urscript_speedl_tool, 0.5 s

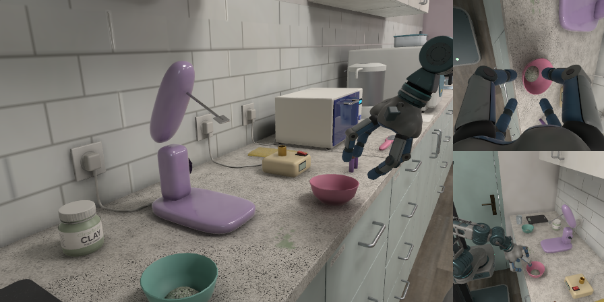R 307 251 762, -44 87 21, -4 -26 97, 72, tips 0 -43 157, 48 0 158, 0 48 158, -48 0 158. Camera 366, -1 26 96, 100 5 0

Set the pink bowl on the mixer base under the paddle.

speedl(in_tool([-0.015, 0.000, 0.025, -0.03, -0.19, -0.11]), a=5)
rq_move(178)
set_thumb([0.000, 0.013, -0.004])
set_index([-0.022, 0.000, -0.006])
set_middle([0.000, -0.022, -0.006])
set_ring([0.022, 0.000, -0.006])
